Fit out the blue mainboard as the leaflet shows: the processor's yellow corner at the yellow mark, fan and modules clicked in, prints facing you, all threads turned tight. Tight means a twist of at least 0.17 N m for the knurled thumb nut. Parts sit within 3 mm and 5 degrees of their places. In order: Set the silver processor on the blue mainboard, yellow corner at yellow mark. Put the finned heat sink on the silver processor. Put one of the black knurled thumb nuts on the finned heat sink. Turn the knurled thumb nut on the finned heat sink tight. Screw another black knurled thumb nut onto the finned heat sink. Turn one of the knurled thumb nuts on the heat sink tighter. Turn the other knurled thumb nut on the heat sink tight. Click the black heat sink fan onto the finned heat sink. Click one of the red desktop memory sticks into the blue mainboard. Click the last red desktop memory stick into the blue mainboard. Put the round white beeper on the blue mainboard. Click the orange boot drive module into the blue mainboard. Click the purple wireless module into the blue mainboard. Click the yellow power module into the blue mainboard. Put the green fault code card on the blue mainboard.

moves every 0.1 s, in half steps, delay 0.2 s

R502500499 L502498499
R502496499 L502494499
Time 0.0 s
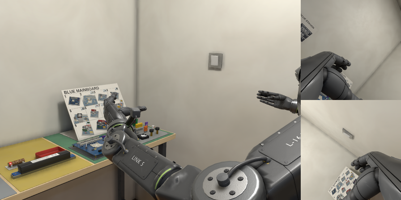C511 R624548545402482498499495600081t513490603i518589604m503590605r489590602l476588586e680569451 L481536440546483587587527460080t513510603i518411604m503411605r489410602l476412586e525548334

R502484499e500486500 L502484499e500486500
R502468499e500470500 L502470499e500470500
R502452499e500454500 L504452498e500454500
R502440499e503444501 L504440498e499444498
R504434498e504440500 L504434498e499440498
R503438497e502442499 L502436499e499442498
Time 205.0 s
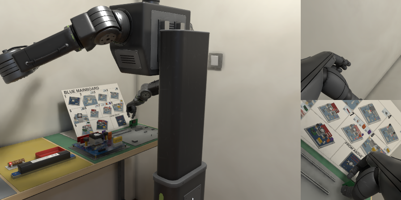C511 R469603649494600505426492567008t513525604i513554605m505536563r492534555l482533550e552528607 L385501582574483565567527431080t513510603i518411604m503411605r489410602l476412586e388514467

R510526544
R506516519
R502506504
hold
hold
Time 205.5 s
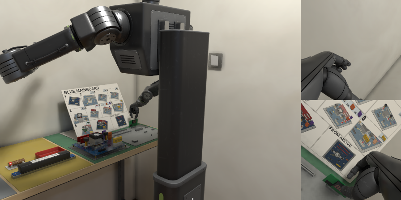C511 R472608662494600505426492567008t513525604i513554605m505536563r492534555l482533550e546528609 L385501582574483565567527431080t513510603i518411604m503411605r489410602l476412586e388514467

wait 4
R500498496
hold
hold
hold
R502510495
R504522494503498501500
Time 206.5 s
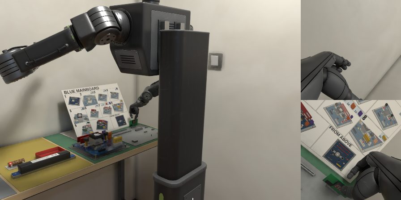C511 R472609661494600505426492567008t513525604i513554605m505536563r492534555l482533550e546528609 L385501582574483565567527431080t513510603i518411604m503411605r489410602l476412586e388514467

R504528494
R502524495
R501516497
hold
hold
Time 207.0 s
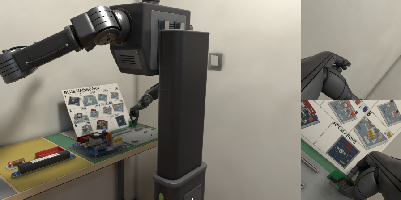C511 R472613661493600506426491566008t513525604i513554605m505536563r492534555l482533550e544530608 L385501582574483565567527431080t513510603i518411604m503411605r489410602l476412586e388514467

Rt500501500i500499500
Rt500504500i500496500
hold
Ri500496500
Rt500503500i500496500
Rt500503500i500496500
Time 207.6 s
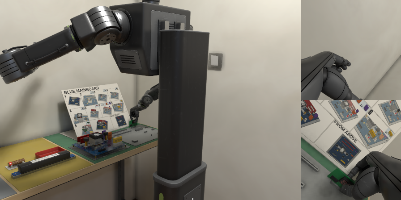C511 R472614661493600506426491567004t513528604i513551605m505536563r492534555l482533550e544531608 L385501582574483565567527431080t513510603i518411604m503411605r489410602l476412586e388514467

Rt500503500i500496500
Rt500503500i501495500
Rt500502499i500497499
Rt500507498i501493497m500500498r500500499l500500499
Rt501511496i502489495m500500497r500500497l500500498
